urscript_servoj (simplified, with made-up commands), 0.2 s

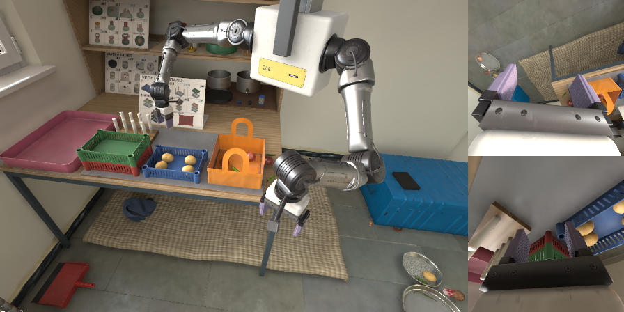R joints 25 84 -65 109 69 -55 31, 322 -499 159, 0 0 -100, 3 100 0, 63. L joints 39 31 -26 93 45 -115 26, 551 301 287, 0 0 -100, 0 -100 0, 94. Torso joints 481. Base. Camera 942 421 813, -62 -46 -63, -62 78 4
right: servoj([0.4420, 1.4693, -1.1314, 1.9022, 1.2091, -0.9670, 0.5472])
right: rq_move(83)
left: servoj([0.6835, 0.5460, -0.4587, 1.6216, 0.7845, -2.0075, 0.4616])
left: rq_move(0)
set_torso([0.481])
set_base([0.000, 0.000, 0.0000])

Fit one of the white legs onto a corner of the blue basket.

right: servoj([0.4424, 1.4674, -1.1313, 1.9026, 1.2077, -0.9694, 0.5489])
left: servoj([0.6824, 0.5477, -0.4573, 1.6232, 0.7847, -2.0063, 0.4611])
set_base([0.000, 0.000, -0.0676])
